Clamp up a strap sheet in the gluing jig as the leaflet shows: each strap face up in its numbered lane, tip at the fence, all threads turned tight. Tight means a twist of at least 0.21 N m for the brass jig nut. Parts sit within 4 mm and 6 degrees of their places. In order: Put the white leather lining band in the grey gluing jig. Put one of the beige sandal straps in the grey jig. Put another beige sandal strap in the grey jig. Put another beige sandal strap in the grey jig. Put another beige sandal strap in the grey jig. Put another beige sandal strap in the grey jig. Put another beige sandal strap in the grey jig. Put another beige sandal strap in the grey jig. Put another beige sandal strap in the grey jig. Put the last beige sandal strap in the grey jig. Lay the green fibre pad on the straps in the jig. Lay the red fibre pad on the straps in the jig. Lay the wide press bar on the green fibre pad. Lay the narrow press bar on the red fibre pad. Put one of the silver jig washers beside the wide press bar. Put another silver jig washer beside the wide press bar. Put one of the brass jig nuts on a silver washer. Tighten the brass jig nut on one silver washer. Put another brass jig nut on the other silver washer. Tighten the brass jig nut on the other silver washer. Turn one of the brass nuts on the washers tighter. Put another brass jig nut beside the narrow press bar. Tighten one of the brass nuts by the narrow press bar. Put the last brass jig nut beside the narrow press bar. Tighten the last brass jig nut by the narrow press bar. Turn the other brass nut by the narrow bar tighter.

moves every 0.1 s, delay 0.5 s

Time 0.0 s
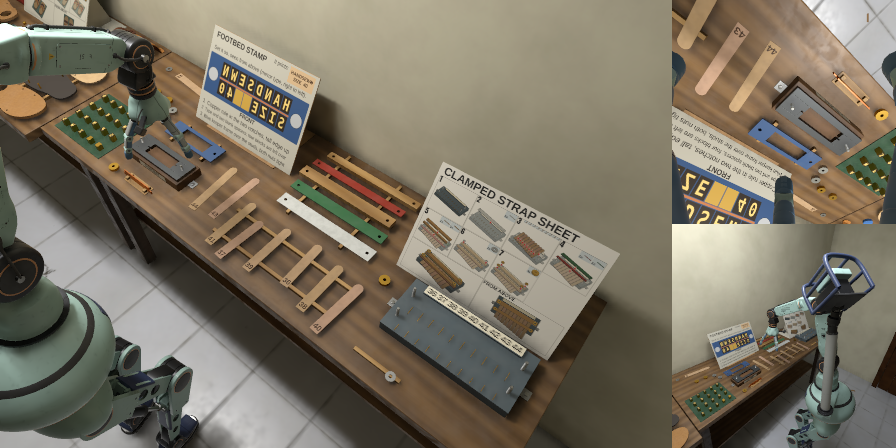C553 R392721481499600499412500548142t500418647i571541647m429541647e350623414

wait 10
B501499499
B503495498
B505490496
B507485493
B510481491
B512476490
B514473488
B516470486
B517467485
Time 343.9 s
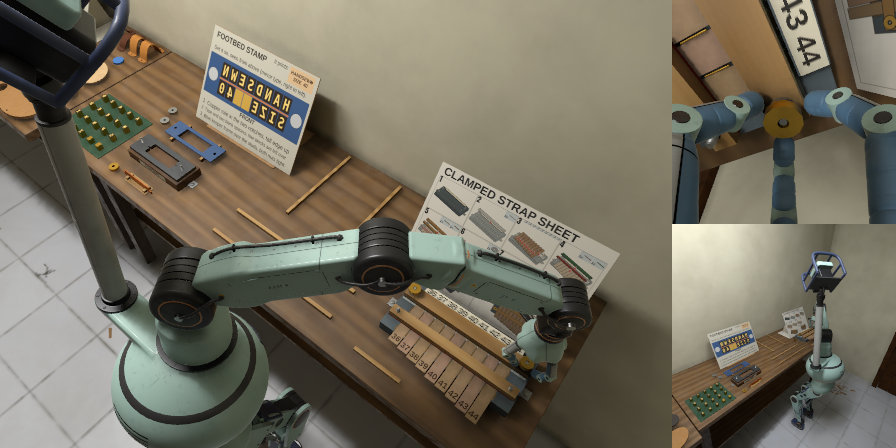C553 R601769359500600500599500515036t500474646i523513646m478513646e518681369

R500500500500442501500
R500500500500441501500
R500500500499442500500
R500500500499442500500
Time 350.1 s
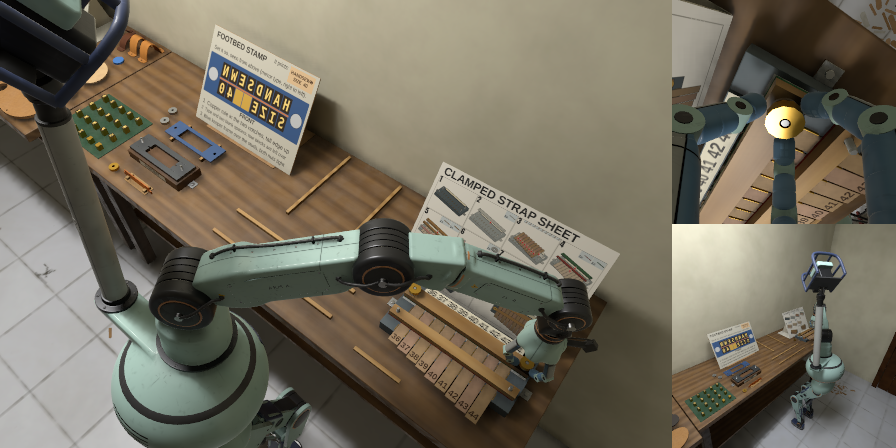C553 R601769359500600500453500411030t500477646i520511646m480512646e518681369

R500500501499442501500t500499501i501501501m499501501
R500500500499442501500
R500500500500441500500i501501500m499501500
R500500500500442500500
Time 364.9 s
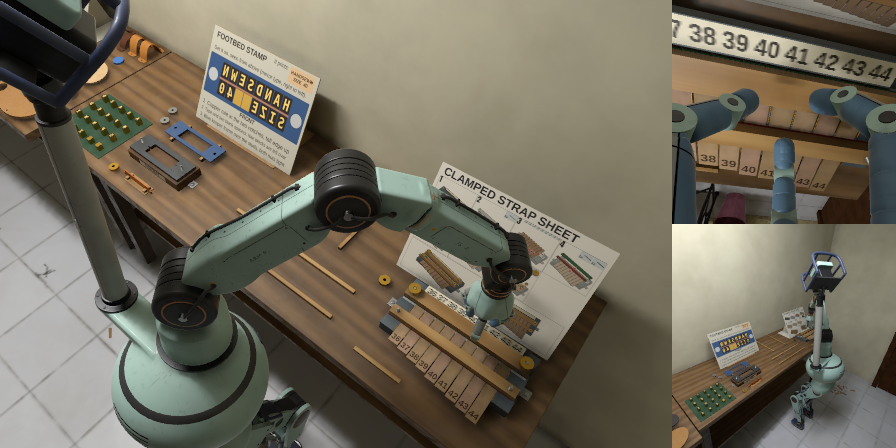C553 R575761381500600500569500427043t500471647i525515647m474515647e500651383

R480500517499449500500
R480500518499450500500
R479500518500451501500
R476500520500454501500
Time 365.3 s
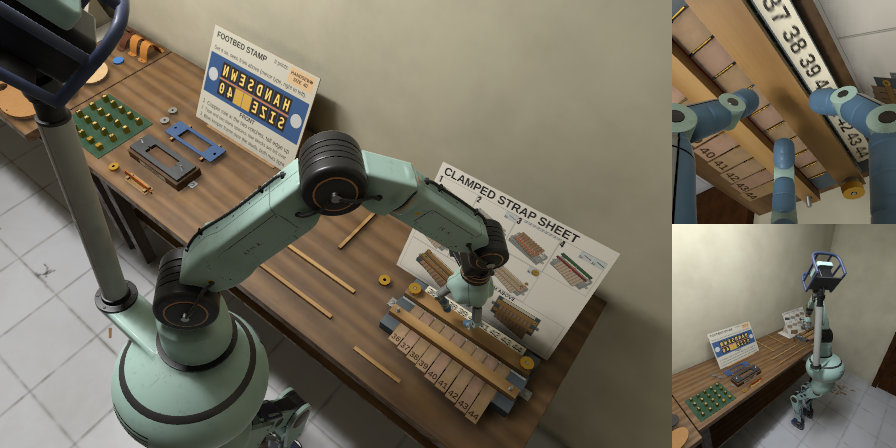C553 R566761389500600500600500495043t500471647i525515647m474515647e495646387

R473500522500460501500
R477500520500476500500
R483501515500491500500
R491501508
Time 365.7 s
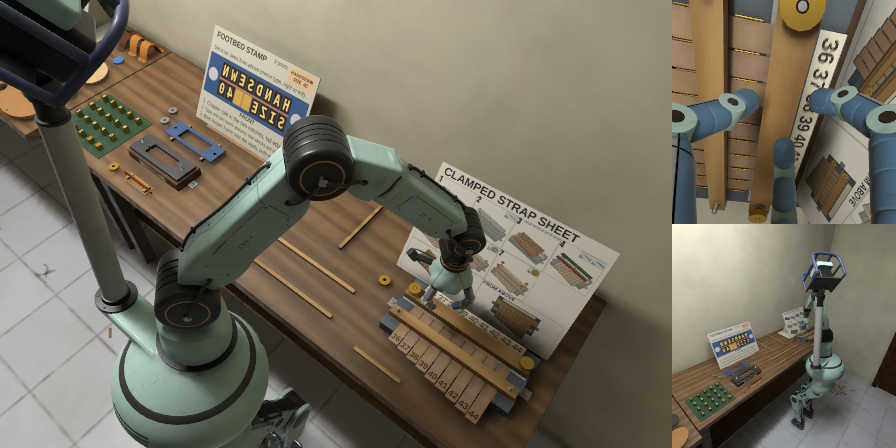C553 R557761396501600500575500566043t500471647i525515647m474515647e489641390

hold
hold
hold
R500506499
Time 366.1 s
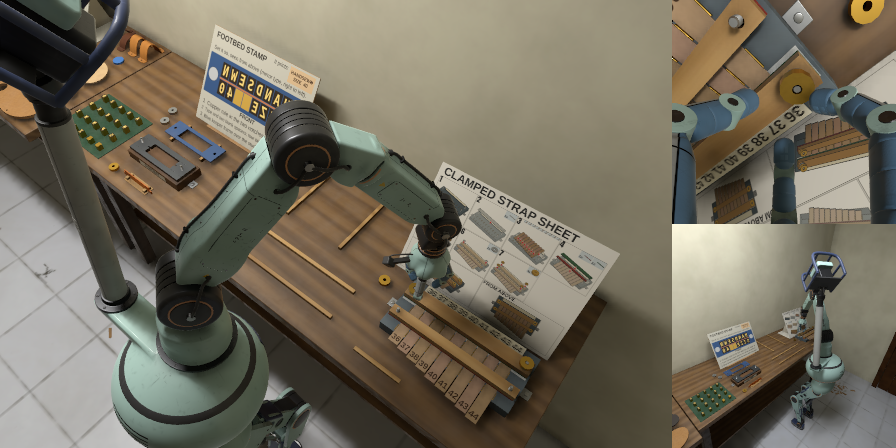C553 R546761405501600500536500593043t500471647i525515647m474515647e484638394

R500511499500499500500
R500513499
R500512499
R500510500
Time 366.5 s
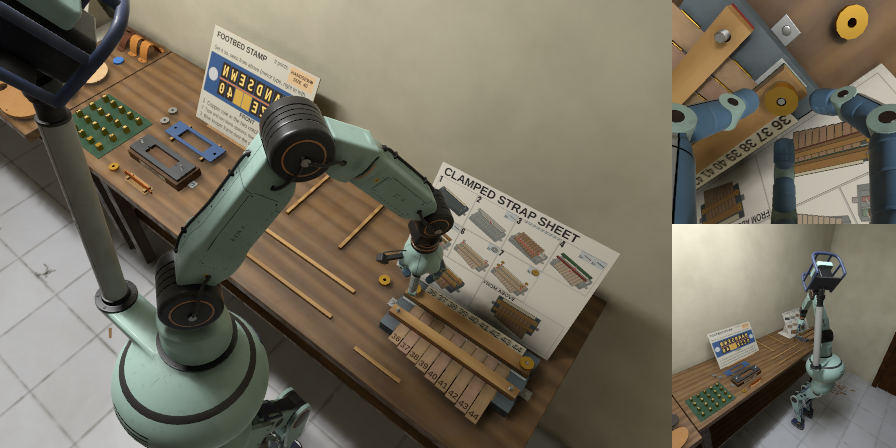C553 R545761406500600500536500593043t500471647i525515647m474515647e484638394

R500508500
R500505500
hold
hold
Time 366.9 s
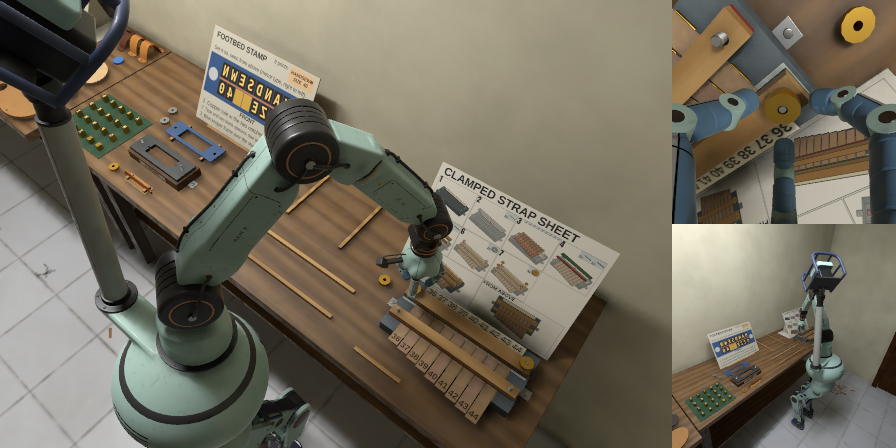C553 R545766406500600500535500594043t500471647i525515647m474515647e486640395

hold
Rt500512500i490494500m511494500
hold
Rt500504499i497498499m503498499
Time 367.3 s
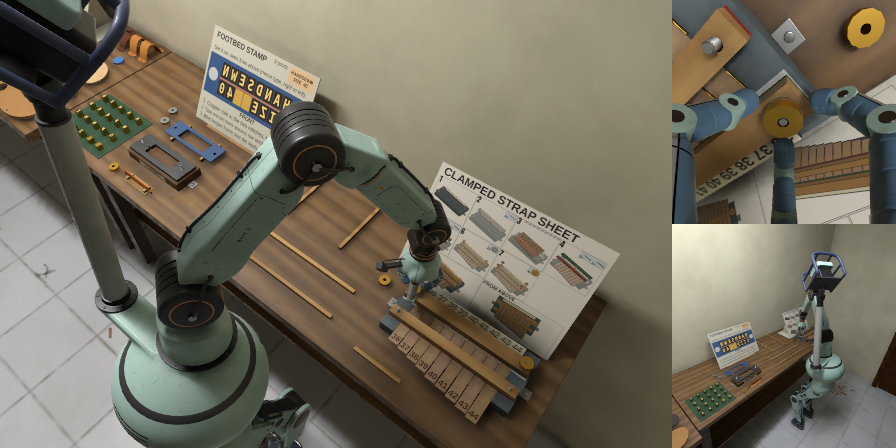C553 R545769406500600500535500594043t500471647i525515647m474515647e488641395

R500499500500501500500t500507496i489494494m510494494
Rt500518490i478487485m522487485
Rt500528484i467481476m533481475
R501499500500501500500t500529483i467481474m533480474
R500499500500505500500t500528483m533481474
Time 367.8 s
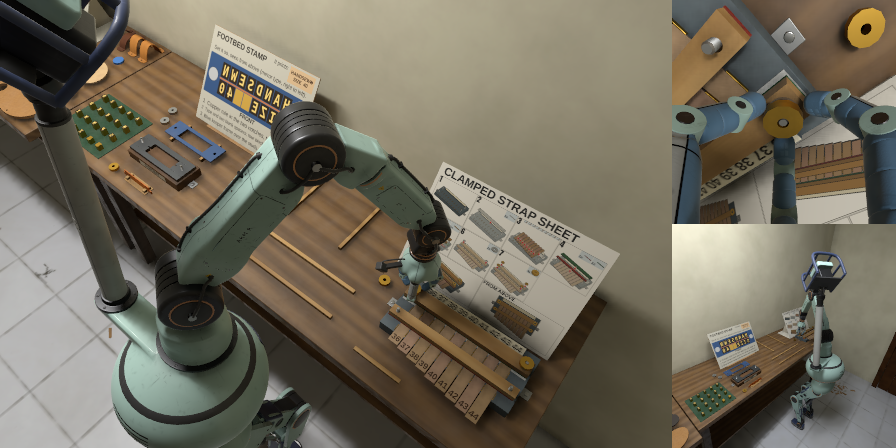C553 R545769406500600500535500594026t500479647i518511647m482511647e487641395

R500499500500525500500
R500499500501546500500
R500499500501555500500i466483475m530479475
R500499500501557500500
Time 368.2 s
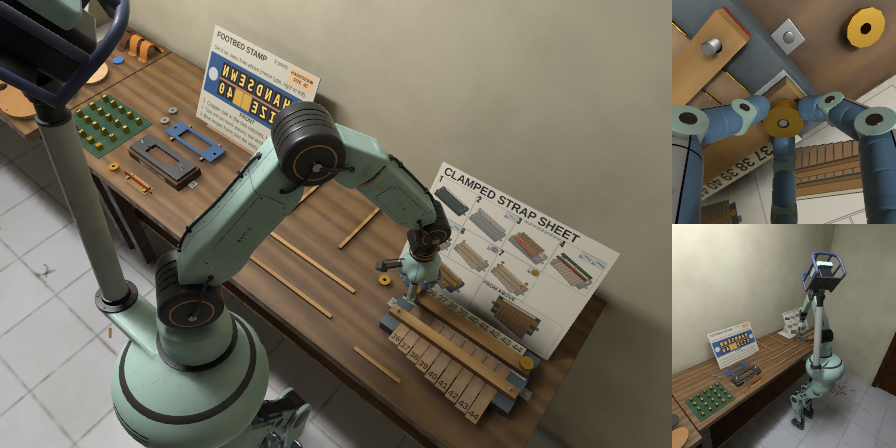C553 R545769406500600500536500593022t500480645i516510645m484510645e488641395

R500499501500557500500i464485474m529477475
R500499501500553500500
R500499501501533500500
hold
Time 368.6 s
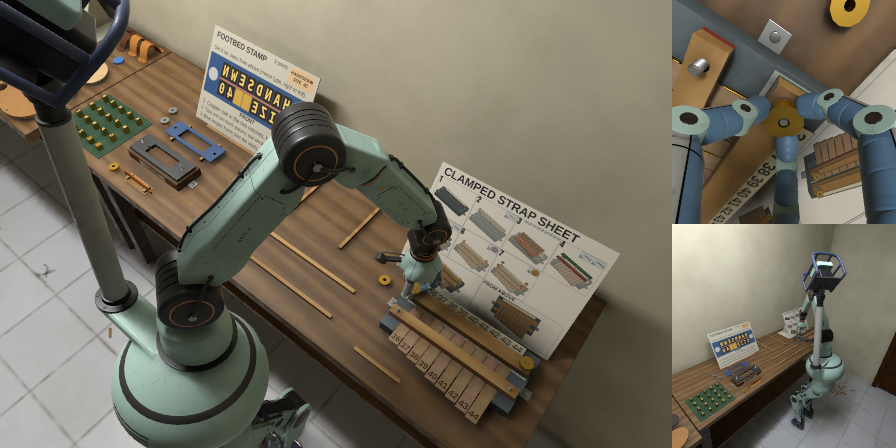C553 R545769406500600500575500567022t500480645i518507645m486511645e488641395

R500499501500502500500
hold
Ri464485474m529476475
R500499501500501499500
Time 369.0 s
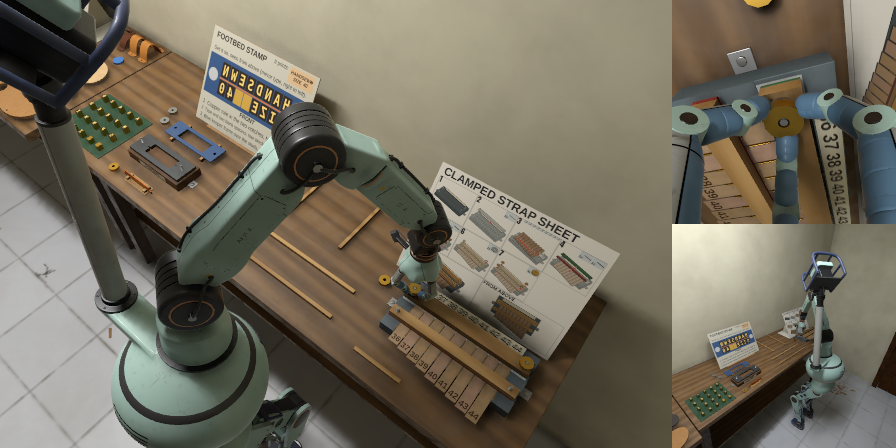C553 R545769405500600500600500494022t500480645i518508645m486511645e488641395

R500499501500508499500
R500499501500515500500
R500500500500517500500
R500500500501516500500
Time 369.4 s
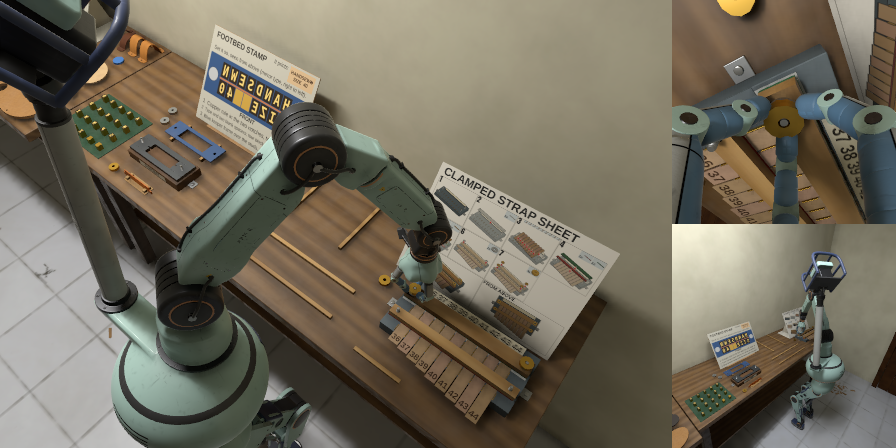C553 R545769405499600500599501490022t500480645i518508645m486511645e488641395

R500500500501511500500
hold
hold
R500500500500521500500i464485474m529476474
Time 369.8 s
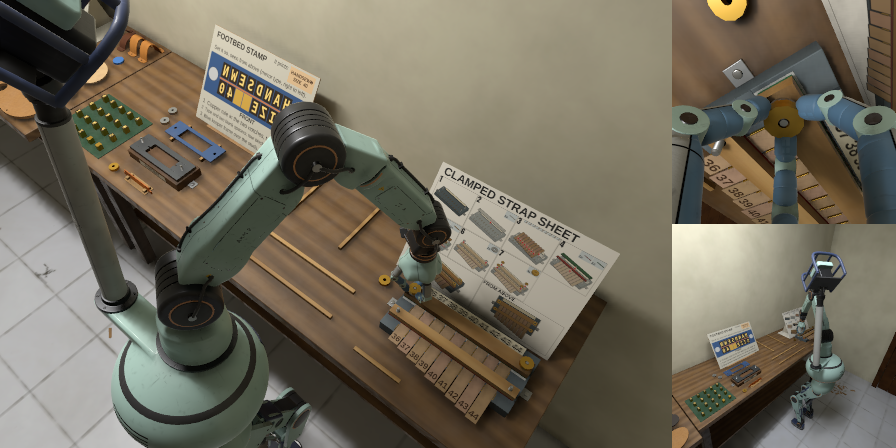C553 R545769406500600500597500475022t500480645i517509645m485510645e488641395

R500500500500539500500
R501500500500529500500
R501500500500511500500
hold
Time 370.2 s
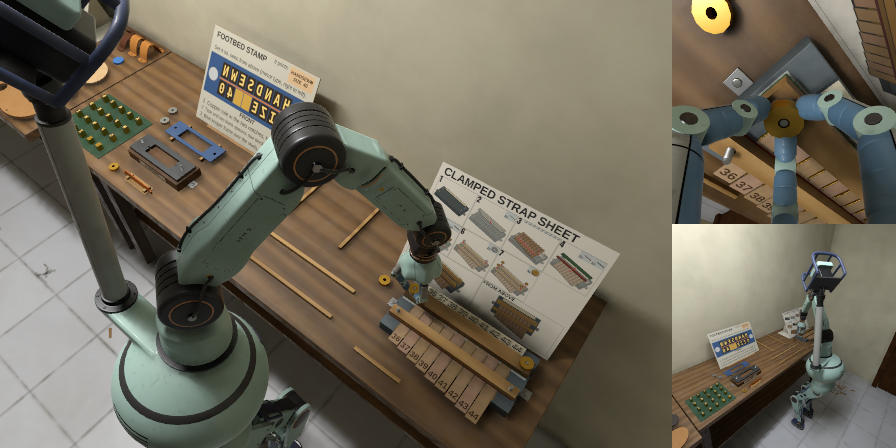C553 R545769405500600500593500463022t500481645i517509645m485510645e488641395

hold
R500500500500512500500
R500500500500522500500
R501500500500517500500i464486474m529475474
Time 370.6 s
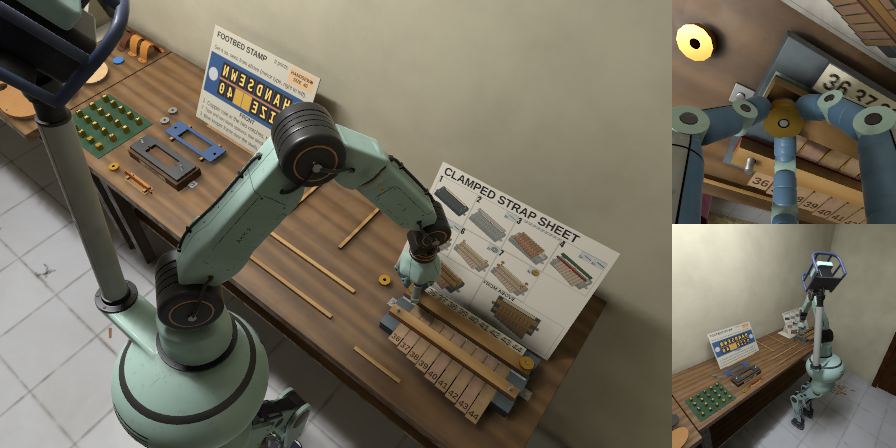C553 R545769405500600500573500432022t500480645i517509645m485510645e488641395

hold
hold
R501500500500517500500
R500500500501532500500
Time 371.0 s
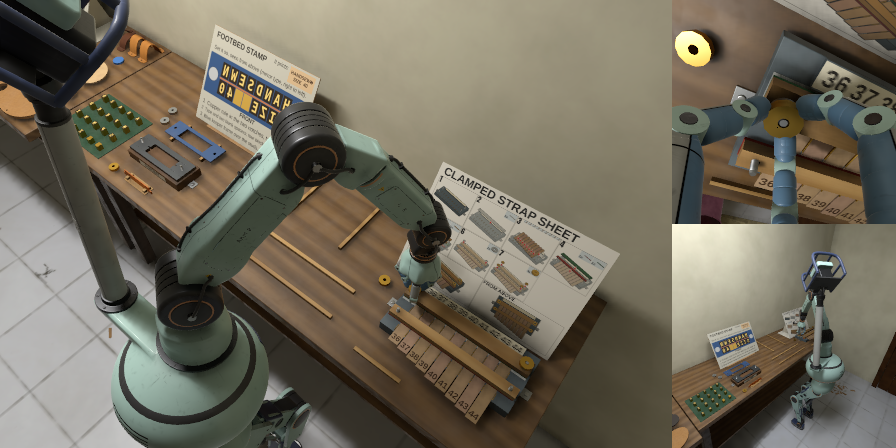C553 R545769405500600500564500423022t500480645i517509645m485510645e488641395

R500500500501523499500
R501500500500508500500
R501500500500502500500
hold
